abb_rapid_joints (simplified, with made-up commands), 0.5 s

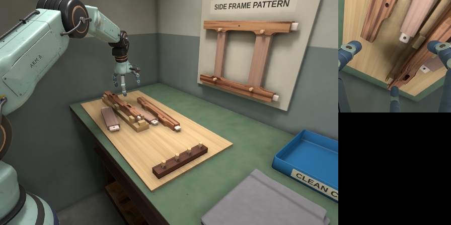R joints -33 47 56 -5 59 -133, 567 379 136, 15 12 -98, -97 23 -12, 120, tips 0 -68 146, 59 34 147, -59 34 147. Torso joints 222. Base. Camera 24 -461 467, 64 62 -45, 69 -72 -1
MoveAbsJ [-32.9,46.6,55.7,-4.9,58.6,-132.8], v10, fine, tool0;
g_MoveTo 120.1;
Set_thumb [0.0,-68.3,146.5];
Set_index [59.0,33.9,146.7];
Set_middle [-58.8,33.8,146.7];
Set_torso [222.3];
Set_base [0.0,0.0,0.0];

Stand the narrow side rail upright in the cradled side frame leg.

MoveAbsJ [-33.2,57.8,42.1,-3.2,53.9,-127.5], v200, fine, tool0;
g_MoveTo 120.3;
Set_thumb [0.0,-68.1,146.2];
Set_index [58.9,33.8,146.1];
Set_middle [-58.4,34.2,146.6];
Set_base [0.0,0.2,0.0];
